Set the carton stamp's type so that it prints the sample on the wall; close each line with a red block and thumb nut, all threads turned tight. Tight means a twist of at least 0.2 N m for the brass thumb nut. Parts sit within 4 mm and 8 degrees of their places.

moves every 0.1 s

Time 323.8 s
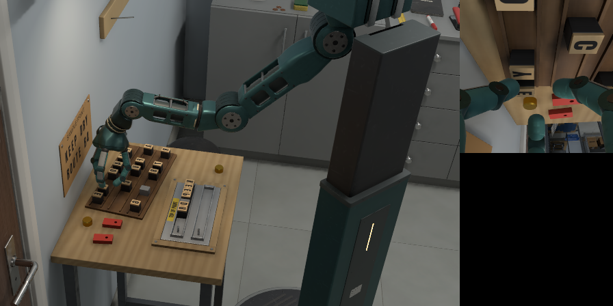C535 R427795618491590457574477437039t500472652i524514652m476514653e513741633

R487500504
R496500501
R500500500
hold
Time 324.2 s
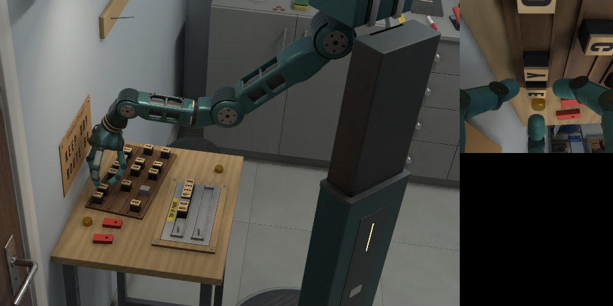C535 R425795619490590458574478436039t500472652i524514652m476514653e510738633

R500501500
R500505500
R500510500
R500512500
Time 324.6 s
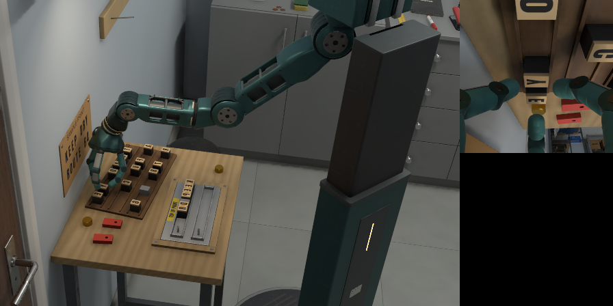C535 R425798619490590458574478436039t500472652i524514652m476514653e510738633

R500511500t500502500i498499500m503499500
R500507500t500504500i496498500m504497500
R500504500
Rt500504500i496498500m505497500
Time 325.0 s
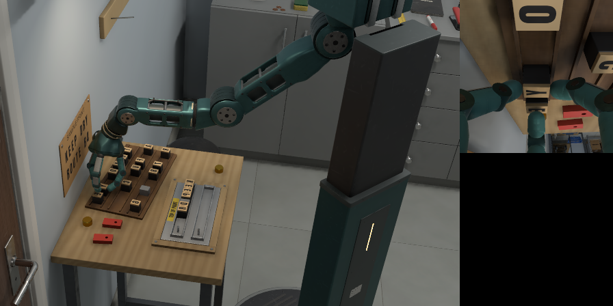C535 R425800619490590458574478436031t500476652i521512652m480512653e510737633

Rt500504500i496498500
Rt500504500m503498500
Rt500502499i497498498m503498498
Rt500505497i493496496m506496496
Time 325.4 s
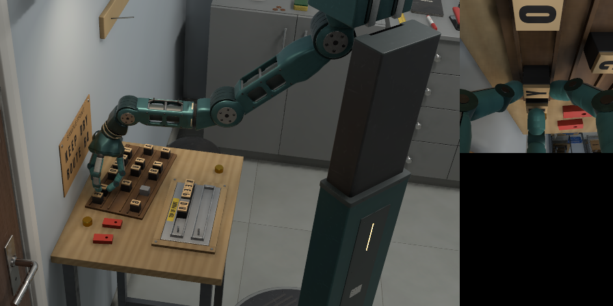C535 R425800619490590458574478436026t500477652i519511652m484509652e510737633

Rt500507496i489494494m509495494
R500497500m508496496
R500488500t500508497i490494496
R502479499m502499500
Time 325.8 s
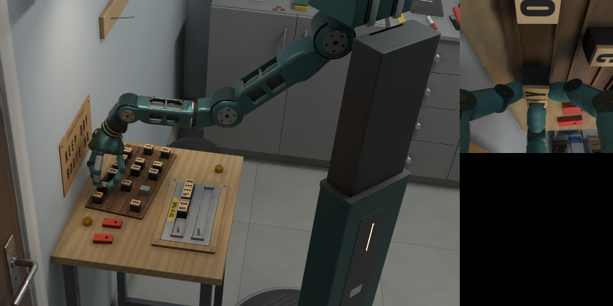C535 R425797619489590458574479436018t500478651i518510651m492505647e510738633

R512475495500499500500
R524477489499498500500
R538486482499497500500
R547495478500497499500
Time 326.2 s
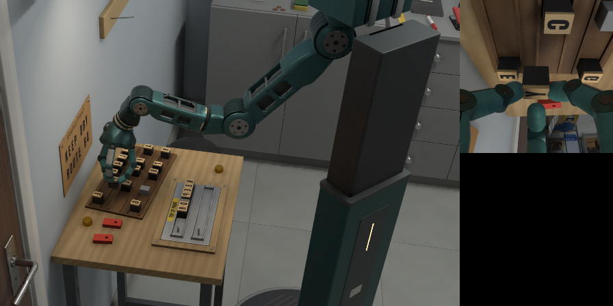C535 R434789615490590457575479437018t500478652i518510652m492505648e518745631

R552500477500497499500
R552500476500496499500
R552500476500496500500
R551501476499496500500
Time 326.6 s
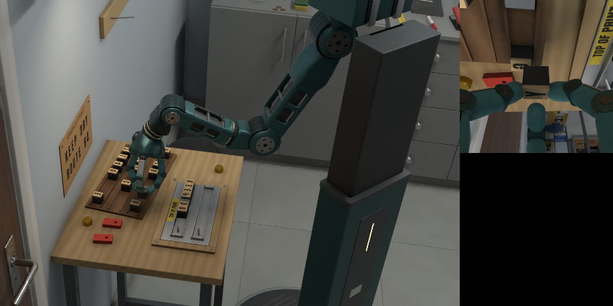C535 R458789604492590457578479441018t500478652i518510652m492505648e535756628

R552501476499497499500
R550501477500497499500
R546504479500497499500
R538508482500497499500
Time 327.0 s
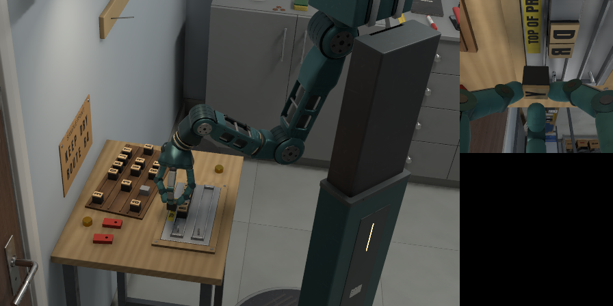C535 R478790594494590457580479444018t500478652i518510652m492505648e552762627

R523514489
R508518496
R501513500
hold
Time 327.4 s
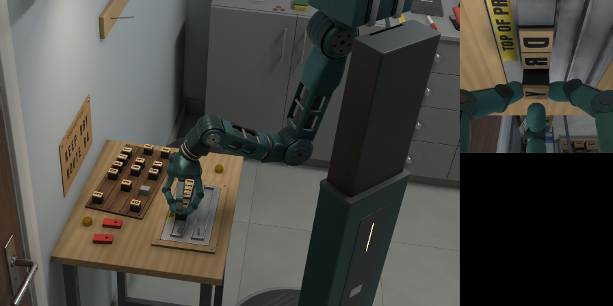C535 R482796592495590457581478445018t500478652i518510652m492505648e558763628

hold
R500500500
R500501500
R500504502500501500500
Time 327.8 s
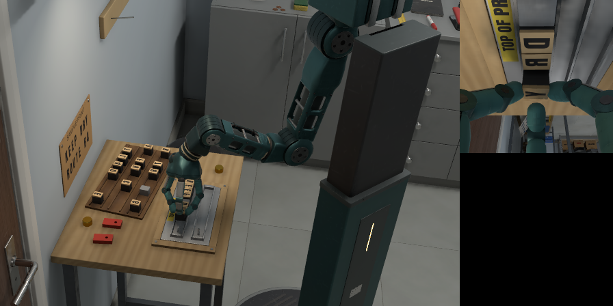C535 R482796592495590457581478445018t500478652i518510652m492505648e558763628

R500506503500502500500
R500508503
R500508502
R500506502
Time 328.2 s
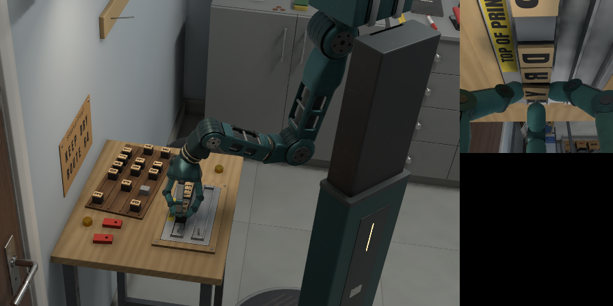C535 R482799593494590457580478444018t500478652i518510652m492505648e559763629

R500504503t500505498i493495497
R500502503t500502499i498498499
Rt500499500i501500500
Rt500498500m499501500
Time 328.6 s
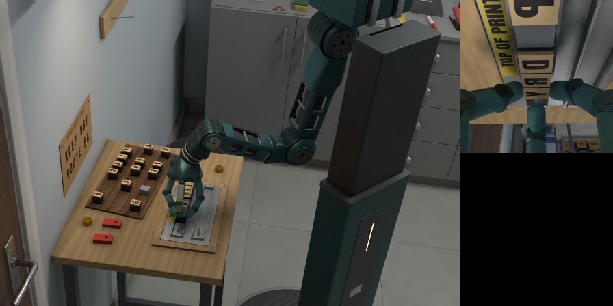C535 R483800594494590457580478444019t500478652i519511652m492505648e560764629

Rt500498500i501501500m498501500
Rt500497500i502501500m497502500
Rt500496500i503502500m496502501
Rt500497500
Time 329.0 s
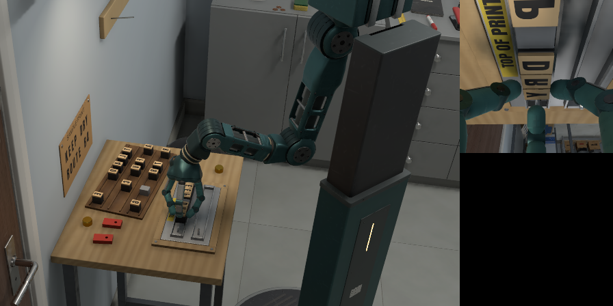C535 R482800594494590457580478444027t500473652i522513652m489506648e560764629

Rt500499500
Rm492505502
Ri501501500m490506503
Rt500500501m490506503
hold
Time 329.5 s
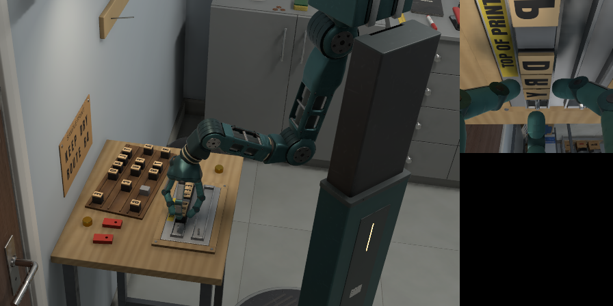C535 R482800594494590457580478444035t500473652i524514652m480512651e560764629

hold
R500489501t500499500m498501501
R499480505
R495481521500501500500
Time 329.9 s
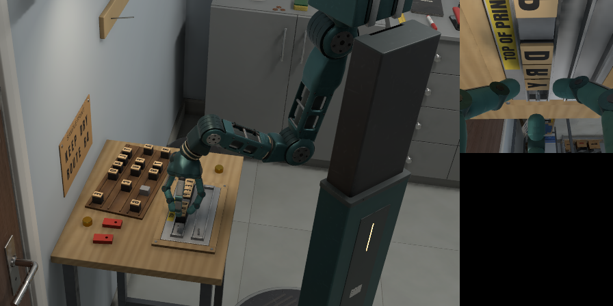C535 R482797594494590457580478444038t500472653i524514652m477513652e559763629

R491490539
R488496551499502500500
R487500555500502500500
R487502555500502500500
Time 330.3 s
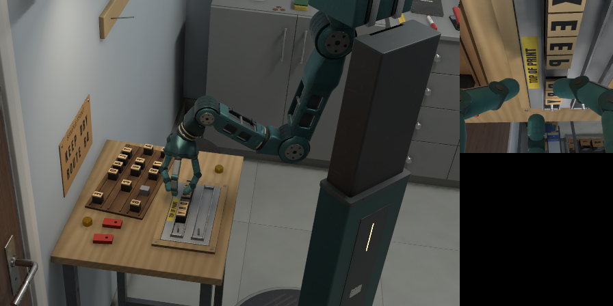C535 R478793614493590456578478442039t500472652i524514652m476514652e557763632

R486502554500502500500
R487502554501503500500
R487501554
R487501555500502500500
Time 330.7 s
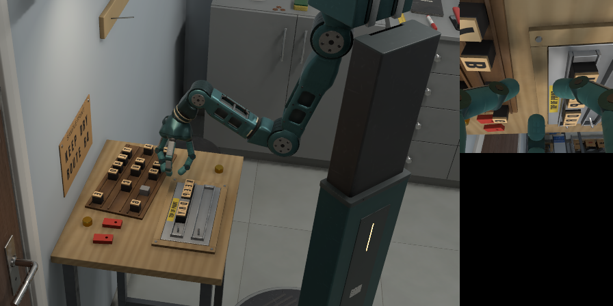C535 R473794637492590457577478440039t500472652i524514652m476514652e551762638

R487501555500502500500
R487501553501503500500
R488501550
R490501541501502501500
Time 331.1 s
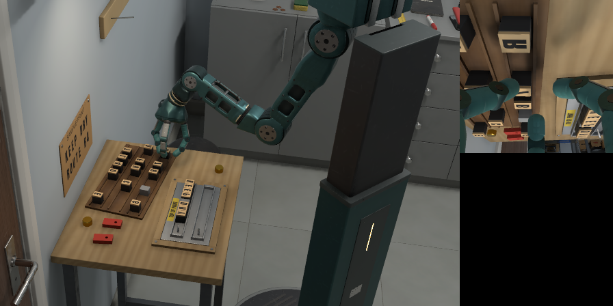C535 R468794657491590457575477437039t500472652i524514652m476514652e543758647

R493501530
R497500516
hold
hold
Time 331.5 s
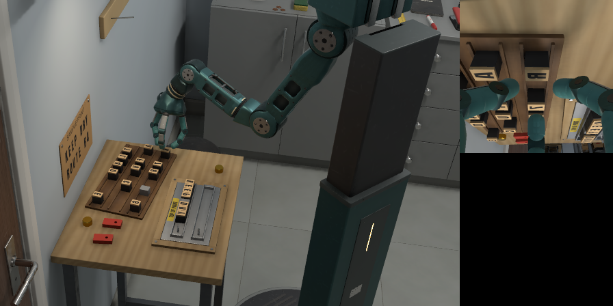C535 R466795668490590457574478437039t500472652i524514652m476514652e541757651

hold
R500505499
R500510499
R500512499
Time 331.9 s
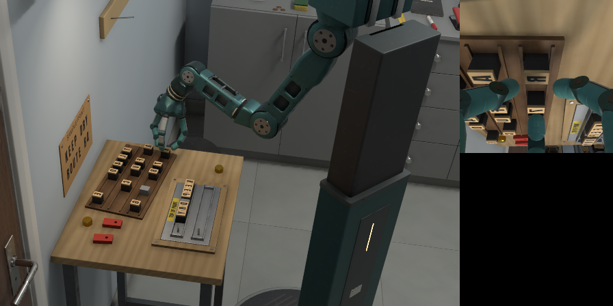C535 R466797668490590458574478436039t500472652i524514652m476514652e541757650

R500511500t500503500i498499500m502499500
R500508500t500505500i496498500m504498500
R500504500
R500502500t500505500i496498500m504498500
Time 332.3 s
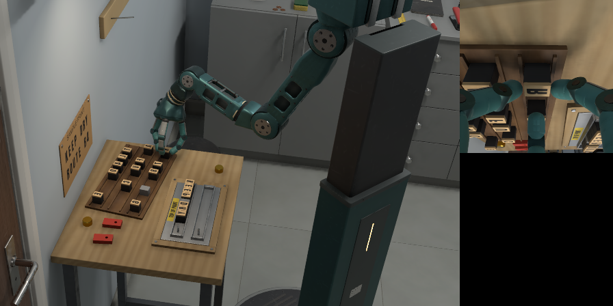C535 R466800668490590458574478436032t500476652i521512652m479512652e542757650

Rt500505500i496498500m504498500
Rt500501500i499499500m501499500
Rt500503498i495497497m504498498
Rt500506497i490494495m507496496
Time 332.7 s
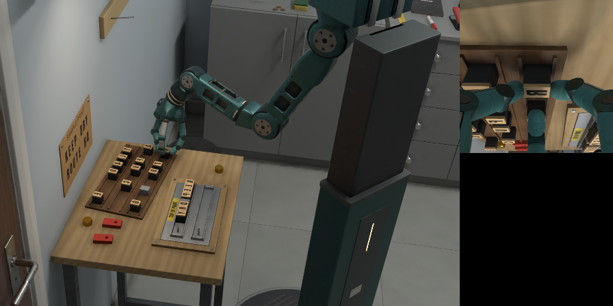C535 R466800668490590458574479436028t500478653i520512653m482510652e542757650

R500500500t500508496i489494494m509495495
R500497500t500509497i490494496
R500490500
R501482499m502499500
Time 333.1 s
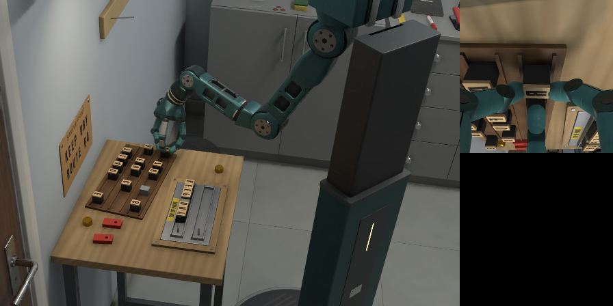C535 R466799668490590458574478436020t500479652i519511651m490506647e542757650

R506476493500499500500
R512475485
R521484474499498500500
R529494465499497499500
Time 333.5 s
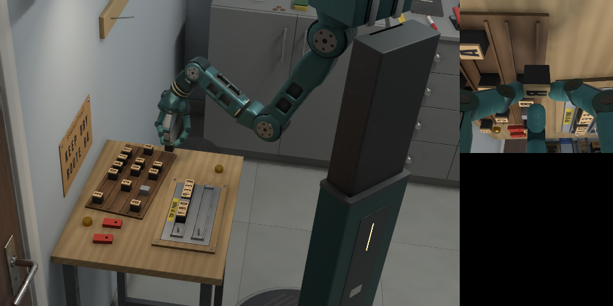C535 R469790664490590458575479437019t500479652i519511652m491505648e544759648

R533499461500496499500
R533500461500496500500
R532500461499497500500
R532500461499497500500
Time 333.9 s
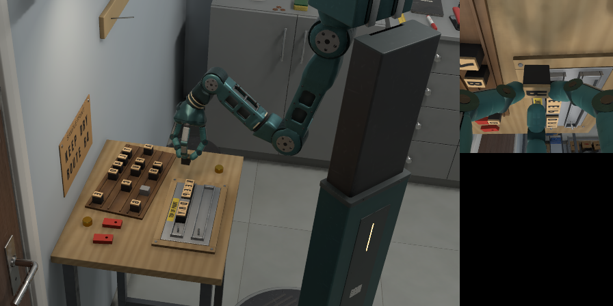C535 R484789645492590457578479441019t500479652i519511652m491505648e558763639

R532500461500497499500
R532501462500497499500
R527505467499497500500
R521511474499497500500
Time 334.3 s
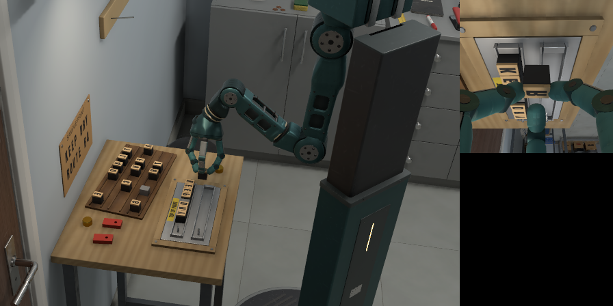C535 R497790629494590457580479444019t500479652i519511652m491505648e572765633

R512515485
R505516495
R500511500
hold
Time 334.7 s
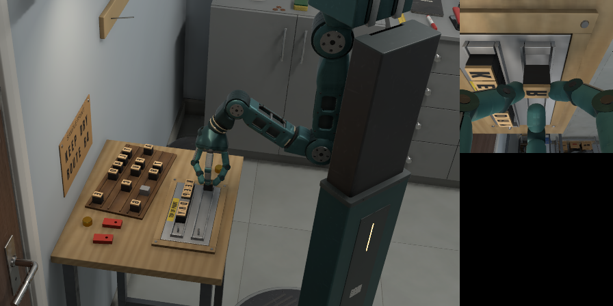C535 R500796625495590457581478446019t500479652i519511652m491505648e578764633

hold
hold
R501503502
R501507504
